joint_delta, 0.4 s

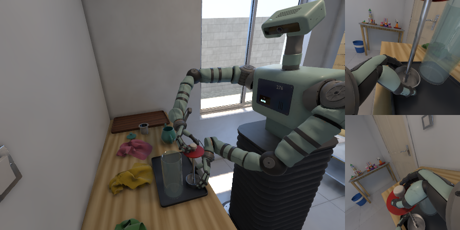R joints 93 41 -110 82 25 35 119, 496 44 210, -51 75 -42, 83 56 1, 42, tips 12 12 105, 18 67 105, 3 67 105. L joints 41 0 -61 69 28 -142 -131, 493 46 25, 81 9 -58, 10 -99 0, 63, tips 13 -3 105, 17 -78 105, 3 -79 105. Torso joints 286. Base. Camera 690 562 592, -20 -90 -39, -97 24 -6

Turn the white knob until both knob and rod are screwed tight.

R502497498492497507503489t500507500i500495500m500496500 L500500500501500499500485t501475498i499513500m500510499 B500500500
